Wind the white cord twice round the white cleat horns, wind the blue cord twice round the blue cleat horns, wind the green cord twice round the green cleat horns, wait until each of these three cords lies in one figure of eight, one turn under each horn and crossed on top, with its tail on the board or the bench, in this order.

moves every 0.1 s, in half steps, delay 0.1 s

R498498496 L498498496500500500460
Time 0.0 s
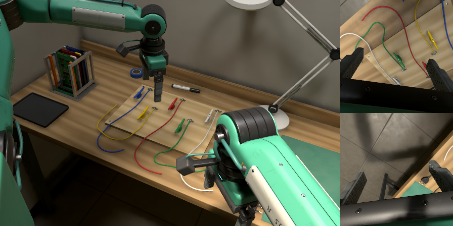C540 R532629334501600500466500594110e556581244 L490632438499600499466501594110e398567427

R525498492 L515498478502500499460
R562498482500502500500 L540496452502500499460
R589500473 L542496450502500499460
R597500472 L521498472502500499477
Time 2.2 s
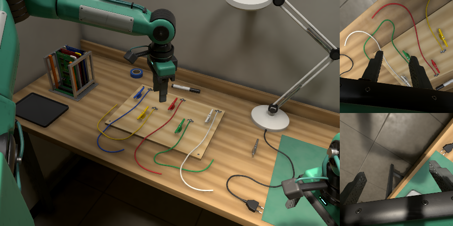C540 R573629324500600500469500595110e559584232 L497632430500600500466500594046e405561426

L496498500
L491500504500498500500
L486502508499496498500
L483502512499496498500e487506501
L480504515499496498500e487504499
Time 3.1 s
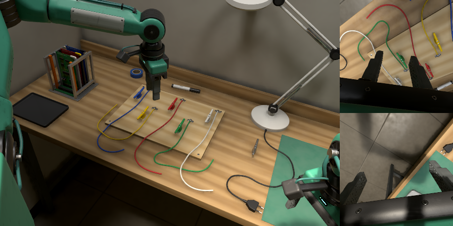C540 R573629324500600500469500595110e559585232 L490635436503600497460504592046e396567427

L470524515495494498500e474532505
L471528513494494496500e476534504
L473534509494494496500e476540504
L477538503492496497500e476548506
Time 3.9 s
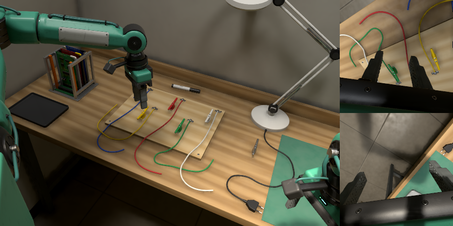C540 R573629324500600500469500595110e560584232 L482652439509598485456517588046e385587429

L512554471490504496500e509574511
L522552465491508495500e518572512
L530550459491512495500e526572511
L535546455492514497500e533570512
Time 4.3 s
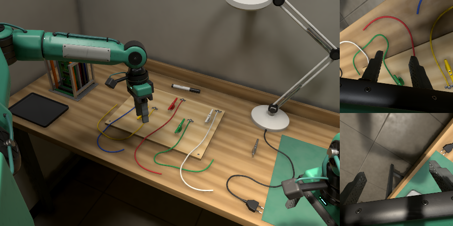C540 R573629324500600500469500595110e560585232 L485664433512597477460526588046e388601431

L542542450492514497500e544562512
L550536444494516496500e552554510
L554532442496520495500e559546510
L555526440498522496500e562538508
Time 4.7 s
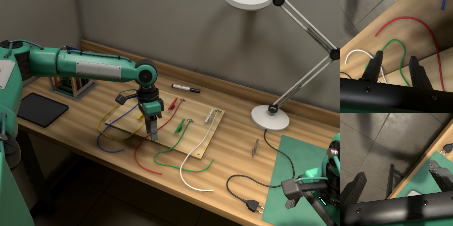C540 R573629324500600500469500595110e559584232 L496673422511595470472531591046e398612433

L557518439501522497500e569530508
L557514439501522497500e572522506
L554508442503524497500e571516504
L552504443506524498500e575506503
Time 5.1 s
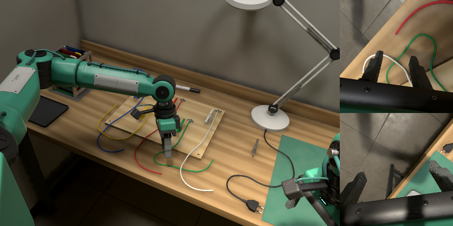C540 R573629324500600500469500595110e559584232 L508678409507595469489532594046e413617434

L549500446508524499500e572498502
L545496453510522498500e572490500
L541492459512522497500e571482498
L538490462513522499500e564480497
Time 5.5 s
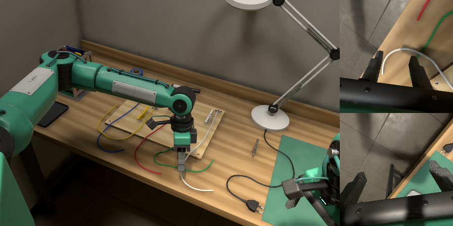C540 R573629324500600500469500595110e559585232 L519678399503597474506526596046e428614434

L534488468513520499500e565474494
L530488474513518499500e556474493
L527486477514516498500e553468492
L523486482515514500500e551466491
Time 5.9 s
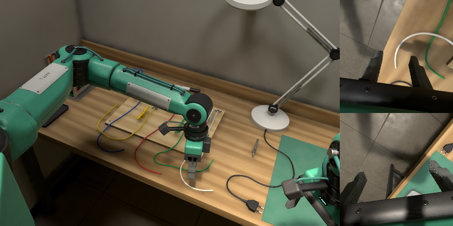C540 R573629324500600500469500595110e559584232 L526676393501599483521516596046e439608433

L520484487513514501500e540474492
L518484490513512499500e536474493
L514488492511510500500e532472493
L510488493509508501500e527480491
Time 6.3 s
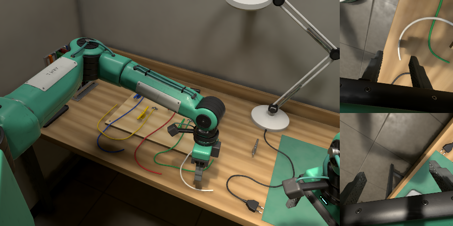C540 R573630324500600500469500595110e559585232 L530674390500600494530506595046e447602432

Re500498504 L509486496508506499500e523478492
L506492498508504499500e517486495
Re500498504 L504494498504504500500e515492496
L503496497
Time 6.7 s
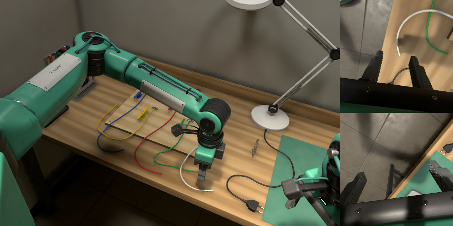C540 R573629324500600500469500595110e560583232 L533671390500600499534501594046e450598431

hold
L499494498502500499500
hold
hold
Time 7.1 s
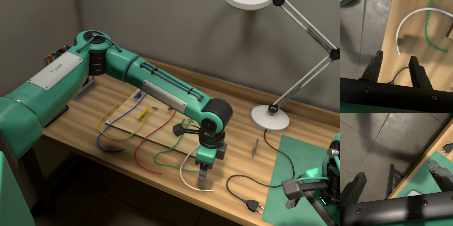C540 R573629324500600500469500595110e559584232 L533671390500600500535500594046e450598430

hold
hold
L499500498
hold
hold
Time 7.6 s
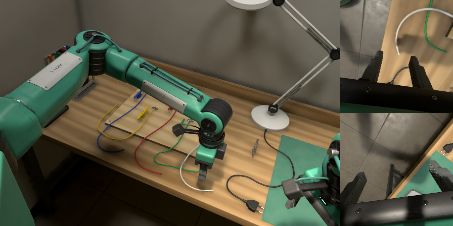C540 R573629324500600500469500595110e559584232 L533672390500600500535500594046e450598430

hold
L489530500500502500480
L481562502500506500500
L479574502
L481568502502504499500e504522498
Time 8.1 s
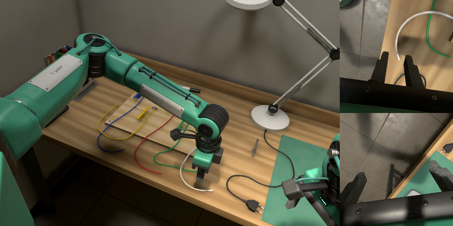C540 R573629324500600500469500595110e559584232 L530680391500600500538500593026e449603431

L487560501
L493548499
L497538497
L497528497
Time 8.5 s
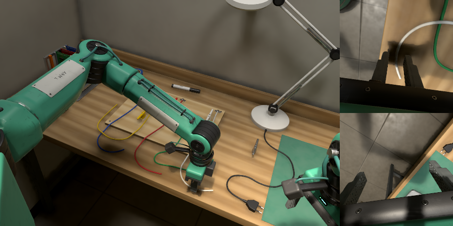C540 R573629324500600500469500595110e559584232 L528692391500600500539500592026e449606431

L499516498
hold
hold
hold
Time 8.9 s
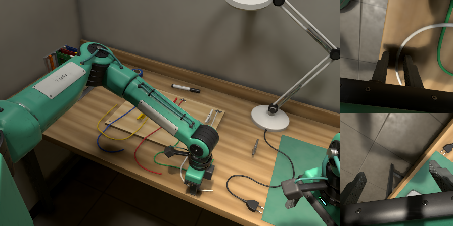C540 R573629323500600500469500595110e559584232 L528695391500600500539500592026e450607430

L499504498500500500474
L499500498
hold
hold
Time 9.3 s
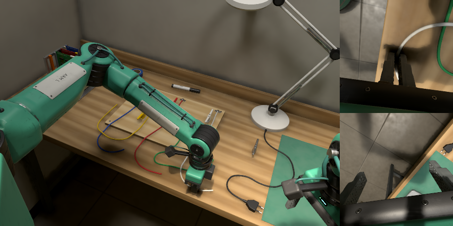C540 R573629324500600500469500595110e559584232 L528695391499600500539500592004e450607430

hold
L499462503505512496500
L501424508508522494500
L501398517510528493500e480456509
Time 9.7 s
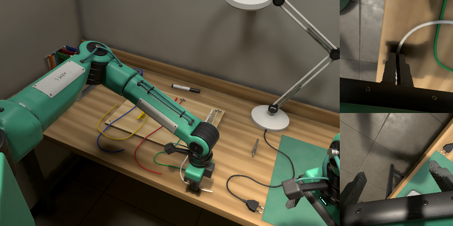C540 R574629324500600500469500595110e559584232 L529687392502600503546496589004e448604431

Re500500504 L498392527513534495500e476452506
L500394537517534495500e476456506
L503402547519532494500
L508406553519532494500
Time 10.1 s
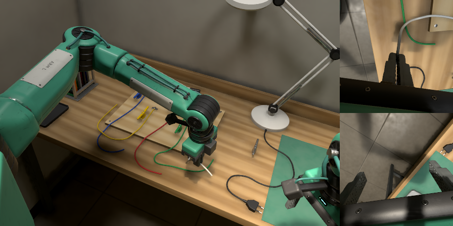C540 R573629324500600500469500595110e559583232 L529665401509599513566484573004e441594433

L510410559522532495500
L518410566522532495500
L522414573521532498500
L516430578520532500500e487480499
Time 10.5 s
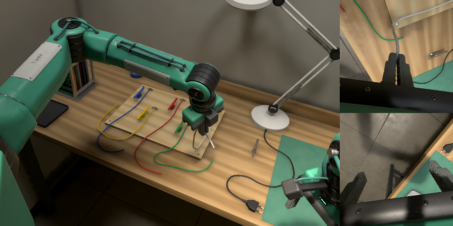C540 R573629324500600500469500595110e559583232 L533646415516596524581473551004e436590434

L501446580520532500500e470484502
L469470576520532500500
L439492572520532502500
L418510568519532505500
